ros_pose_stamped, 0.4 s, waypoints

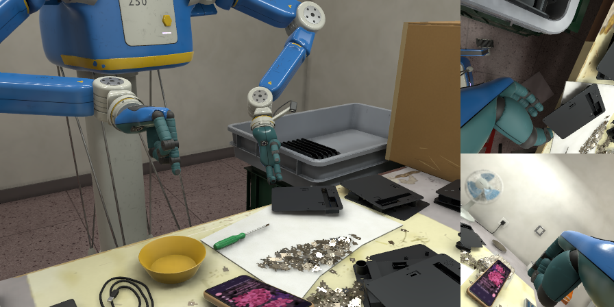R 540 -252 924, 66 -10 -75, 74 -12 67, 0, tips 21 44 80, 17 46 124, 6 43 74. L 445 126 792, 75 -66 -10, 3 -12 99, 34, tips 15 -22 124, 21 -71 125, 4 -71 125. Base. Camera 1022 -606 1155, -67 66 -33, 70 71 0
right_pose: {position: {x: 0.5398, y: -0.2523, z: 0.9239}, orientation: {x: 0.710, y: 0.607, z: 0.231, w: 0.271}}
right_gripper: {position: 0.0000}
right_thumb: {thumb_x: 0.0208, thumb_y: 0.0440, thumb_z: 0.0804}
right_index: {index_x: 0.0174, index_y: 0.0464, index_z: 0.1241}
right_middle: {middle_x: 0.0059, middle_y: 0.0435, middle_z: 0.0743}
left_pose: {position: {x: 0.4451, y: 0.1258, z: 0.7917}, orientation: {x: 0.688, y: 0.282, z: 0.297, w: 0.600}}
left_gripper: {position: 0.0336}
left_thumb: {thumb_x: 0.0150, thumb_y: -0.0224, thumb_z: 0.1242}
left_index: {index_x: 0.0209, index_y: -0.0708, index_z: 0.1251}
left_middle: {middle_x: 0.0044, middle_y: -0.0710, middle_z: 0.1251}
base: {forward: 0.0000, left: 0.0000, turn_left: 0.000}

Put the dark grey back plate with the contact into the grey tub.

right_pose: {position: {x: 0.5398, y: -0.2526, z: 0.9238}, orientation: {x: 0.710, y: 0.607, z: 0.232, w: 0.271}}
right_thumb: {thumb_x: 0.0215, thumb_y: 0.0439, thumb_z: 0.0805}
right_index: {index_x: 0.0170, index_y: 0.0476, index_z: 0.1250}
right_middle: {middle_x: 0.0058, middle_y: 0.0436, middle_z: 0.0748}
left_pose: {position: {x: 0.4653, y: 0.1077, z: 0.7607}, orientation: {x: 0.686, y: 0.276, z: 0.299, w: 0.603}}
left_gripper: {position: 0.0335}
left_thumb: {thumb_x: 0.0153, thumb_y: -0.0222, thumb_z: 0.1242}
left_index: {index_x: 0.0209, index_y: -0.0702, index_z: 0.1252}
left_middle: {middle_x: 0.0044, middle_y: -0.0716, middle_z: 0.1251}
base: {forward: 0.0000, left: 0.0001, turn_left: 0.001}
